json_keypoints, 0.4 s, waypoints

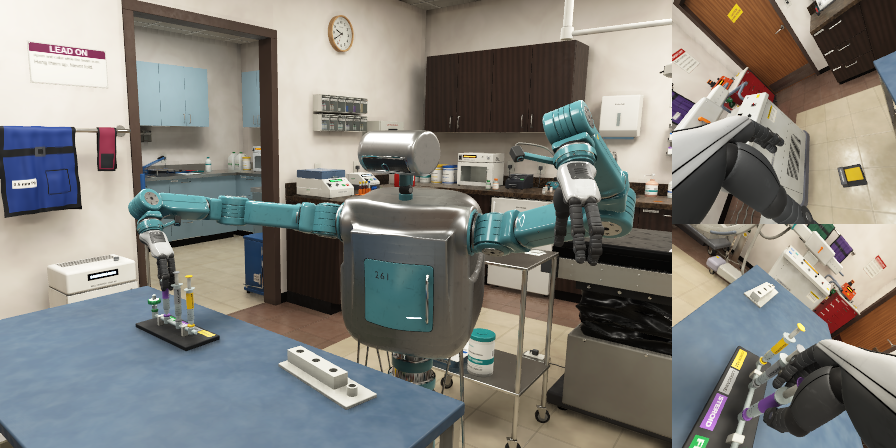R 486 -515 134, 0 1 -100, 52 86 1, 25, tips 15 27 124, 24 66 126, 6 67 125. L 546 429 336, 0 0 -100, -94 -35 0, 96, tips 15 12 123, 21 -106 124, 4 -106 125. Base. Camera 1430 448 508, -88 -44 -17, -45 90 0
{"right": {"points": [485.4, -515.3, 254.0, 474.1, -533.9, 133.9, 497.3, -495.4, 134.2], "thumb": [14.8, 26.9, 124.5], "index": [23.9, 66.5, 125.5], "middle": [6.3, 67.2, 125.2]}, "left": {"points": [546.7, 429.7, 455.9, 492.2, 408.6, 336.1, 600.7, 449.8, 335.7], "thumb": [15.2, 12.0, 123.1], "index": [21.2, -105.7, 124.2], "middle": [4.1, -106.2, 125.3]}, "base": [0.0, 0.0, 0.000]}

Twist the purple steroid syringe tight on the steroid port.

{"right": {"points": [486.0, -516.2, 252.8, 474.4, -534.9, 132.7, 497.7, -496.6, 132.9], "thumb": [14.7, 26.6, 124.5], "index": [24.3, 66.7, 125.5], "middle": [6.3, 67.1, 125.4]}, "left": {"points": [547.2, 429.7, 455.9, 492.7, 408.7, 336.1, 601.2, 449.8, 335.7]}, "base": [-0.2, 0.0, 0.000]}
